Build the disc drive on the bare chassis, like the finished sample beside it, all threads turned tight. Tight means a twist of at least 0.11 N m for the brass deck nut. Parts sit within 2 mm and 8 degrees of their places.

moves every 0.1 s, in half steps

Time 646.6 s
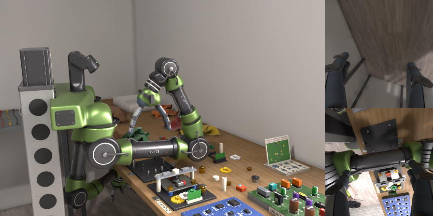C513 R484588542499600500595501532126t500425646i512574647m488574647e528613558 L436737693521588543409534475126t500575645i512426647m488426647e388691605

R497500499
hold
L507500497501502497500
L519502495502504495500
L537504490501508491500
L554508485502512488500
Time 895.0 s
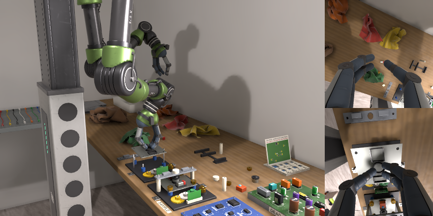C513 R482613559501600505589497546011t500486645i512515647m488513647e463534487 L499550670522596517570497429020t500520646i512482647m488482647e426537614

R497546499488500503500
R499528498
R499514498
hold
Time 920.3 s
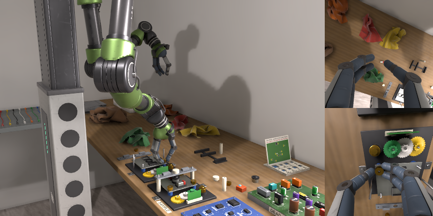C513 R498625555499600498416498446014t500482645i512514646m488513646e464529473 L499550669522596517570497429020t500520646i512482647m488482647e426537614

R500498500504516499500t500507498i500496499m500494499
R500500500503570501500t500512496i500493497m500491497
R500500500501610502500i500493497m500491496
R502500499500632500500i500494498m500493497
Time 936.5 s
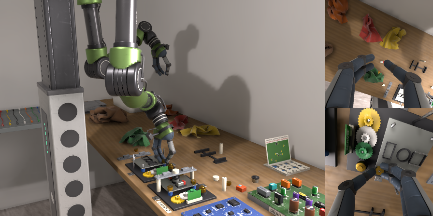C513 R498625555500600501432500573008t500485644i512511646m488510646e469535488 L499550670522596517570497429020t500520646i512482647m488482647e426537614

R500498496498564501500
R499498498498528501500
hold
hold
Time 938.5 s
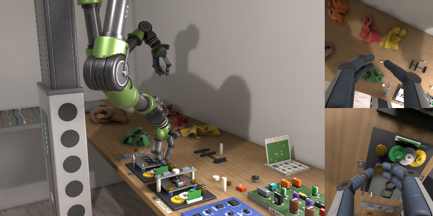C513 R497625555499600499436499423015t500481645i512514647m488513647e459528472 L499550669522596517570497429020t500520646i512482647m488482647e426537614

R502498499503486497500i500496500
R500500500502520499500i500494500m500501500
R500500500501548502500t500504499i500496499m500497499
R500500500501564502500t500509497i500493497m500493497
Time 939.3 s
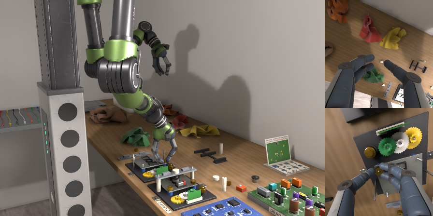C513 R497625555499600500402499481009t500484644i512510646m488510646e467530475 L499550669522596517570497429020t500520646i512482647m488482647e426537614

R502498499499634498500t500506498
R501498497499636498500t500507497i500493497m500492497
R501498497499636498500t500508497i500492497m500490496
R501498497498636501500t500508497i500491497
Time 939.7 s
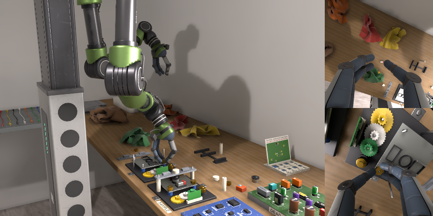C513 R498625555500600501416500555008t500485644i512511646m488511646e469534485 L499550670522596517570497429020t500520646i512482647m488482647e426537614

R500498496498616501500t500504498i500495498m500494498
Rt500501500i500499500m500499500
R501498497498512501500t500498500i500501500m500501500
R500500500498450501500t500497500i500502499m500502499
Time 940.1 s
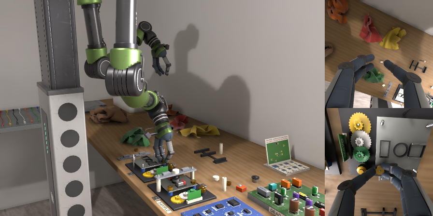C513 R498625555500600500440500580012t500484644i512513647m488513647e469535492 L499550670522596517570497429020t500520646i512482647m488482647e426537614

R500500500500404500500t500497500m500502499
R498500501500378500500i500500499
R497498499500368500500t500501500
R497498499500364500500
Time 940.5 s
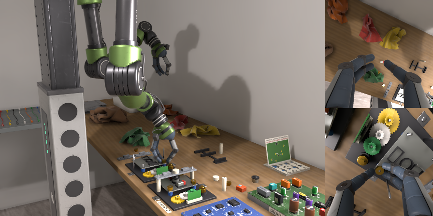C513 R498625555500600499403500526015t500483644i512515646m488514646e470533484 L499550669522596517570497429020t500520646i512482647m488482647e426537614

R498498501502364499500
R498498501502364499500
R496498500502374499500
R498498501504394499500t500501500
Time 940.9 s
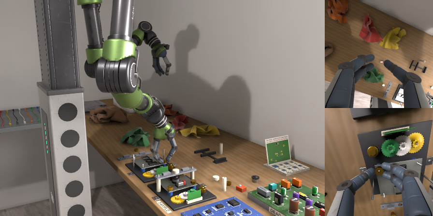C513 R497625555499600498412498453014t500483644i512514646m488515646e466530474 L499550669522596517570497429020t500520646i512482647m488482647e426537614

R498498501504412499500
R498498501504424499500
R501498502504442499500t500498501i500496501m500496501
R501498502503468497500t500498501
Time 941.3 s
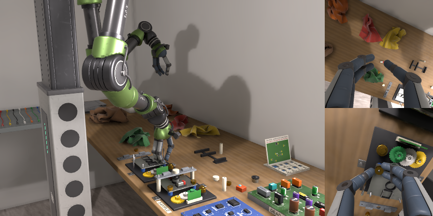C513 R497625555499600499438499422014t500482645i512513647m488513647e458528472 L499550669522596517570497429020t500520646i512482647m488482647e426537614

R500498500501502497500i500496500m500496500
R499500498500532500500t500502500i500498499m500498499
R500500500500556500500t500507497i500495497m500495497
R502500499500568500500t500512495i500492496m500492496
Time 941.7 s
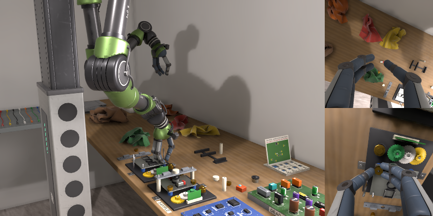C513 R497625555499600499425499434010t500483645i512511646m488511646e460528472 L499550669522596517570497429020t500520646i512482647m488482647e426537614

R502498499500588500500t500512495i500492496m500492496
R502498499502608499500m500493497
R502498499501624497500
R502498499499632498500
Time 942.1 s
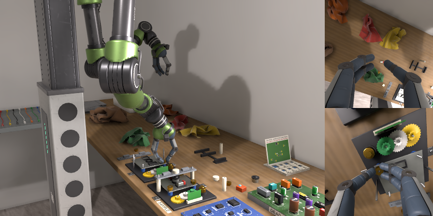C513 R498625555499600500401499488008t500485644i512510645m488511646e467530476 L499550669522596517570497429020t500520646i512482647m488482647e426537614

R501498497499636498500t500509497m500492497
R501498497497636499500
R499498498498636501500
R499498496498632501500t500507497i500493497m500492497
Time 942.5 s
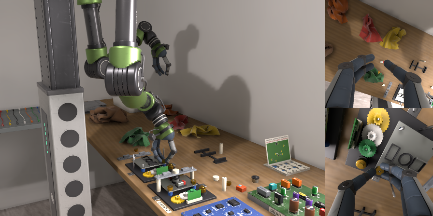C513 R498625555500600501421499561008t500486644i512511646m488511646e469534486 L499550670522596517570497429020t500520646i512482647m488482647e426537614

R499498496498598501500t500503499i500497499m500497499
R501498497498552501500t500499500i500501500m500501500
R499498498498486501500t500498500i500501500m500502500
R500498500500430500500t500498500i500501500
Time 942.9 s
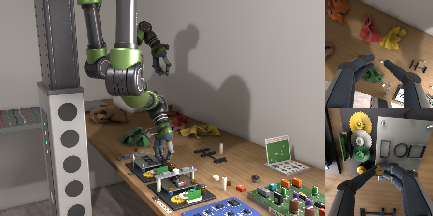C513 R498625555500600500437500578012t500484644i512514646m488513646e469535492 L499550670522596517570497429020t500520646i512482647m488482647e426537614

R500500500500390500500
R498500501500372500500t500499500
R497500499500366500500i500499499
R497498499500364500500t500501500
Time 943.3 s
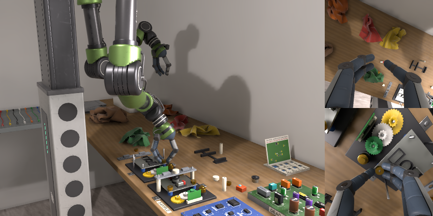C513 R498625555499600499402499518014t500483644i512514646m488514646e469533483 L499550669522596517570497429020t500520646i512482647m488482647e426537614

R497498499502364499500t500502500
R498498501502366499500
R498498501504382499500
R498498501504402499500
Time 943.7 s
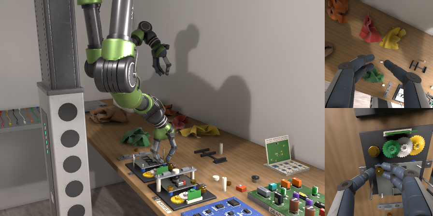C513 R498625555499600498414498448013t500484644i512514645m488514646e465529474 L499550669522596517570497429020t500520646i512482647m488482647e426537614

R498498501504418499500t500502499
R498498501504430499500t500498501i500499501m500498501
R501496502504452499500t500498501i500498501m500496501
R500498500503480497500i500497501
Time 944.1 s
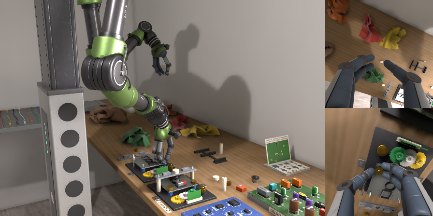C513 R497625555499600499438499421014t500482645i512514647m488513647e457528472 L499550669522596517570497429020t500520646i512482647m488482647e426537614

R500498500502514499500i500496500m500499499
R499500498500542500500t500502499i500498499m500496498
R500500500500562500500t500507498i500496498m500493497
R502500499500576500500m500495498
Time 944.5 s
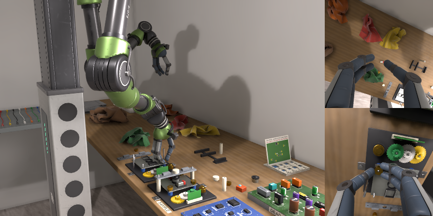C513 R497625555499600499422499437010t500483645i512511646m488510646e461528472 L499550669522596517570497429020t500520646i512482647m488482647e426537614

R503500501499596498500
R502498499501616497500t500506498i500497499m500496499
R502498499501628497500t500507498i500496499m500494498
R501498497499634498500
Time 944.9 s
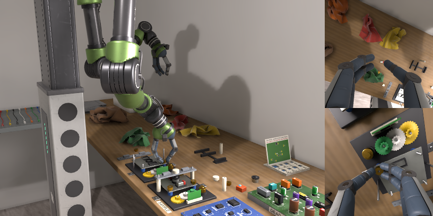C513 R498625555499600500400499496009t500485645i512511646m488511646e468531476 L499550669522596517570497429020t500520646i512482647m488482647e426537614

R501498497499636498500i500495498m500492497
R501498497498636501500t500507497i500493497m500491497
R500498496498636501500t500508497i500492497m500490496
R500498496498622501500t500509496i500491497m500489496
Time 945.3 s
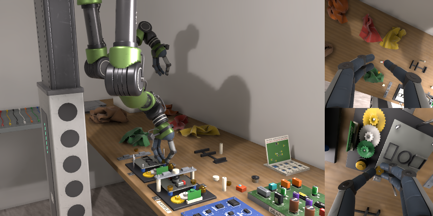C513 R498625555500600501426499567008t500485644i512511646m488511646e469534487 L499550670522596517570497429020t500520646i512482647m488482647e426537614

R500498496498584501500i500491496
R499498498498544501500
hold
hold
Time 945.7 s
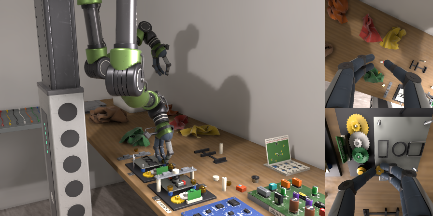C513 R498625555500600500447500585008t500486644i512511646m488511647e469536492 L499550670522596517570497429020t500520646i512482647m488482647e426537614

hold
R501500497500498500500t500508497i500492497m500490496
R501500497500488500500t500503499i500496499m500495499
R502500499500452500500t500499500i500501500m500501500
R500500500500412500500t500498500i500501500m500502500
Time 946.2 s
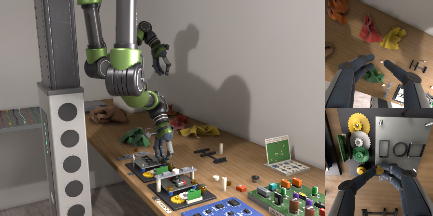C513 R498625555500600500441500580010t500485644i512513647m488511647e469535492 L499550670522596517570497429020t500520646i512482647m488482647e426537614

R500500500500382500500t500497500i500502500m500503500
R498500501500370500500i500501499m500503500
R497500499500364500500
R497498499502364499500t500501500
